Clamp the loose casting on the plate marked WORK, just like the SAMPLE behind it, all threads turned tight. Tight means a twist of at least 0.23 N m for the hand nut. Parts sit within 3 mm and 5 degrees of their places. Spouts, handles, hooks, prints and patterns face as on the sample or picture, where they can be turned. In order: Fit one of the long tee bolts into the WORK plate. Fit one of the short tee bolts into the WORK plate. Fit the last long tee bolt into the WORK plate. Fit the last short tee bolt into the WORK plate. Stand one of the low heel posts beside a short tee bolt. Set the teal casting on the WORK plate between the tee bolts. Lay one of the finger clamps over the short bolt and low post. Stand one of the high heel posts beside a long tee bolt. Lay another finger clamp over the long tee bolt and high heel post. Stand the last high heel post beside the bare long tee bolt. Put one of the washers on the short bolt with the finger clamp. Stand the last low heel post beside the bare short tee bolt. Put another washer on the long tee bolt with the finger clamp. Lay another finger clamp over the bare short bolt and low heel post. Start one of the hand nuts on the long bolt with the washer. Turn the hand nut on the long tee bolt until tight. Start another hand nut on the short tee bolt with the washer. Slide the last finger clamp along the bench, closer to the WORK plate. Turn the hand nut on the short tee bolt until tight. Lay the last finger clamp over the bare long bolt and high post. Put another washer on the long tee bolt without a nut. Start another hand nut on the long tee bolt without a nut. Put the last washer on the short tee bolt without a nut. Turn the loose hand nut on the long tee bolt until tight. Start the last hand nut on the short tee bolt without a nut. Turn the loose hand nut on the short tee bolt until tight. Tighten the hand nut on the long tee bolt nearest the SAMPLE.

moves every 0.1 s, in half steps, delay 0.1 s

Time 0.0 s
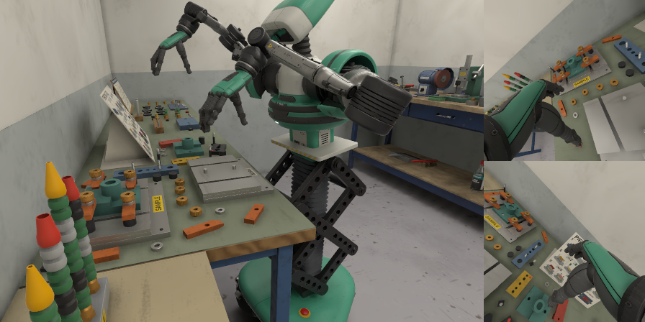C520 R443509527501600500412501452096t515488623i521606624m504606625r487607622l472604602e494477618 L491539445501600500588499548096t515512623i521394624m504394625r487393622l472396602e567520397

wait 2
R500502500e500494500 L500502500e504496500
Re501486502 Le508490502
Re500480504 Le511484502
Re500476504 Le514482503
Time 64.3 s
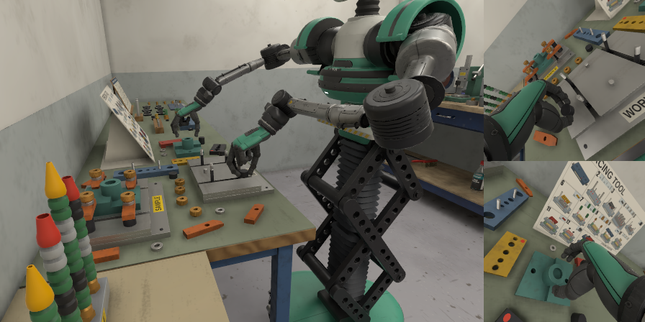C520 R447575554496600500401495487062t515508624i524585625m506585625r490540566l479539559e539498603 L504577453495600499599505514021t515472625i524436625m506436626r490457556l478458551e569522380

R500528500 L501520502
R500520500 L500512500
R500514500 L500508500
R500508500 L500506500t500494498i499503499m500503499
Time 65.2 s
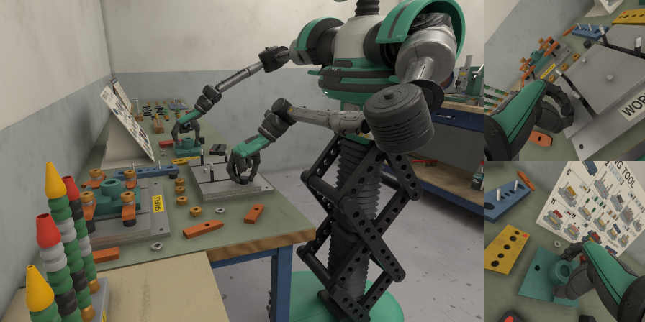C520 R446581554496600500401495487062t515508624i524585625m506585625r490540566l479539559e538500602 L504581453495600499599505514026t515474625i524434625m506434626r490457556l478458551e569524381

L500500500t500505500i500494500m500494500r500501504l500501503
Lt500503500
Rt500504500i500497500m500497500 Lr500502507l501502506
Rt500506500i500495500m500495500 Lr500500504l501501503
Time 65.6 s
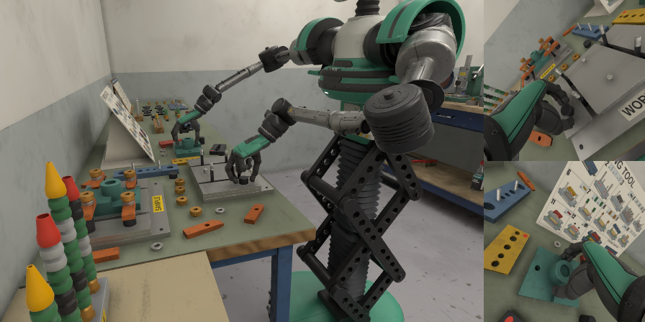C520 R446581554495600500401495487062t515508624i524585625m506585625r490540566l479539559e538500602 L504581453495600499599505514035t515478625i524429625m506428626r490458559l478459553e569524381

Rt500506500i500495500 Lr500499503l501502503
Rt500505500i500495500m500495500 Lr500500502l501501503
Rt500504500i500495500m500495500
Rt500499500i500495500m500495500 Ll500500502
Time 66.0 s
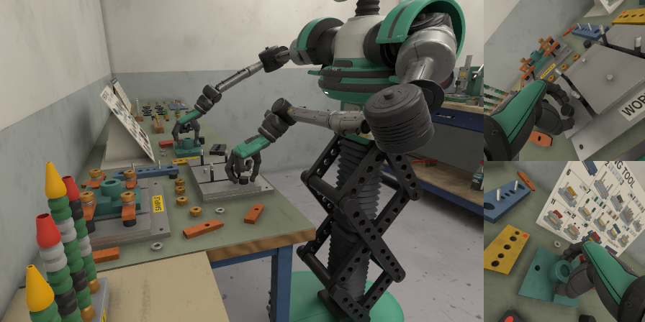C520 R446581554496600500401495487050t515514624i524579625m506579625r490540566l479539559e538500602 L504581453495600499599505514035t515478625i524428625m506428626r490458564l479461558e569524381

Ri500495500m500495500 Lr500501501
R500500500i500495500m501495500
Ri500495500m501495500 Lr500501501
Ri500498500m501500500
Rt501517498i499493498m499493498r500500499l500500499 Lr500500501
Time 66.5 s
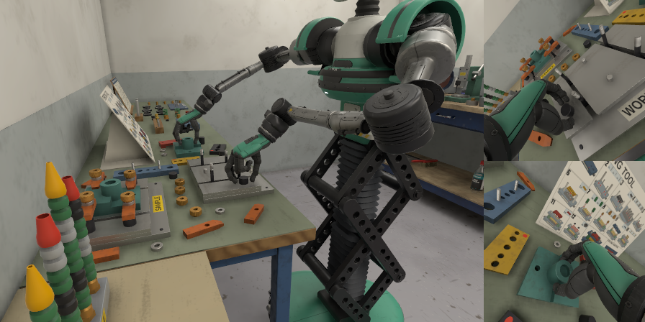C520 R446581554495600500401495487045t515513624i524572626m507573625r490540566l479539559e538500602 L504581453495600499599505514035t515478625i524428625m506428626r490460566l478461559e569524381

Rt503533492i498485496m499486495r500500497l500500497
Rt504542487i497480494m499481493l501500497
R500496500t504540487r500500497 L500496500
R500482500t504541486i497477493m499479492r500500497l501501498 L500484500
R500466500l501501498 L500468500
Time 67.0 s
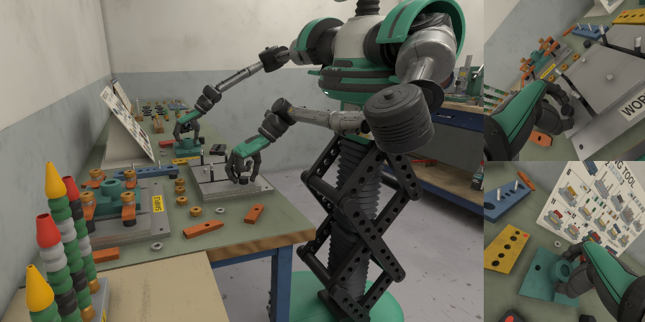C520 R447581554496600500401496487040t515517624i524572625m506572625r490540562l479539556e538500602 L504580453495600499599505514035t515478625i524428625m506428626r490460566l478461559e569524381

R497438499m500479492r500500497l500500498 L501448497e490476492
R501418497499496503500i498478494l500500498 L499432491500502500500t500501500i500499500m500499500
R506400491501486502500r500501497l500500498 L492432477502512499500
R511400481500476500500 L484442460501526497500
